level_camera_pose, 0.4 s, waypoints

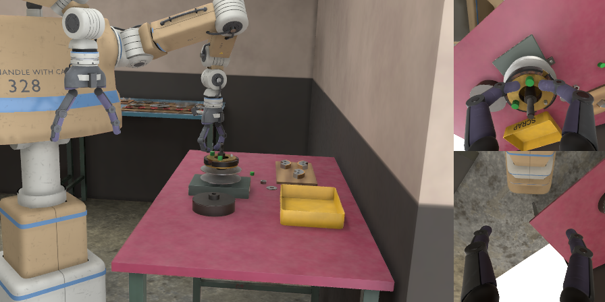R -306 233 1113, 0 100 0, 76 0 65, 126, tips 0 -74 146, 0 74 147. L -35 387 1593, 0 100 0, 57 0 82, 28, tips 0 22 130, 0 -22 131. Base. Camera 513, 1 23 97, 100 -3 0
R424558528500600500576500565126t500500500i500500500 L491597648500600500557500582028t500500500i500500500 B500500500

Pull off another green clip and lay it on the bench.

R423558528500600500576500565126 L491599648500600500557500582014t500493500i500508500
